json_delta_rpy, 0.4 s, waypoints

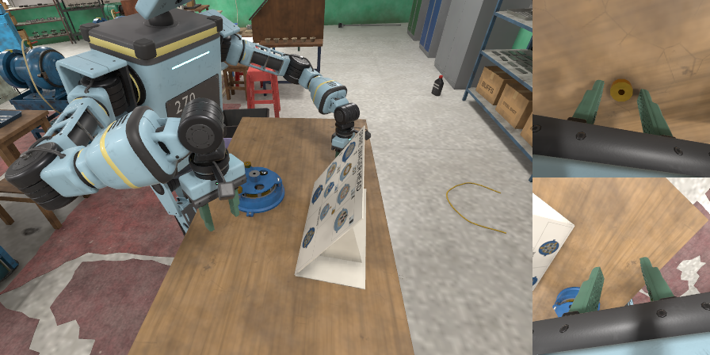R 462 -378 314, 0 0 -100, -37 -93 0, 50. L 509 315 25, -1 -1 -100, -13 -99 1, 46. Base. Camera 773 -692 745, -42 67 -62, 87 49 -6

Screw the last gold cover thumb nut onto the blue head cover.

{"right": {"position": {"x": 0.1, "y": 0.3, "z": 0.2}}, "left": {"position": {"x": -0.1, "y": -0.1, "z": -9.0}, "rotation": {"roll": 0.2, "pitch": -0.4, "yaw": 0.0}}, "base": {"forward": 0.0, "left": 0.1, "turn_left": 0.0}}
